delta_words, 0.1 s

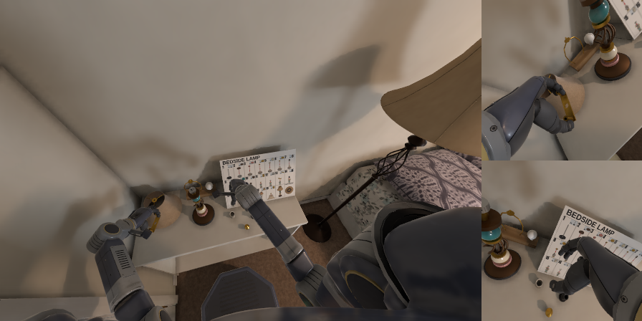R -38 679 351, -21 98 -1, -5 0 100, 58, tips 15 10 124, 24 83 126, 6 83 125, -10 40 66, -22 40 59. L -395 738 244, -1 100 0, -6 0 -100, 64, tips 15 -9 125, 24 -83 125, 5 -93 125, -10 -41 57, -22 -41 52. Base. Camera 902, 0 77 64, 100 0 0

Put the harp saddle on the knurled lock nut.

R right 0 close 1t500500500i500500500m500500500r500500499l500500499 L right 19 up 37 away 23 cw 9 close 14t501491500i499500500m502510499r500500500l501500500 B500500500
